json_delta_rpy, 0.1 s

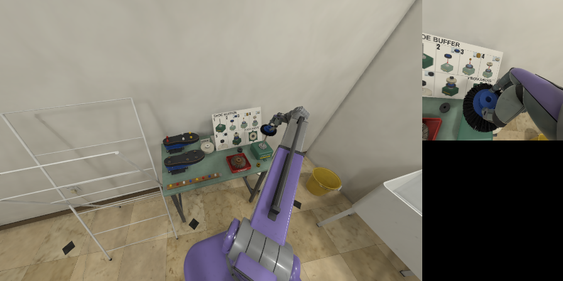R 610 -481 273, 15 31 -94, 90 -43 0, 15, tips 15 20 122, 20 67 123, 7 33 70, -8 29 64, -17 31 56. Base. Camera 33 142 881, 67 -23 -70, -33 -95 0

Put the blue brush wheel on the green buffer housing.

{"arm": {"position": {"x": -0.1, "y": 0.0, "z": -5.9}, "grip": 0.00}}
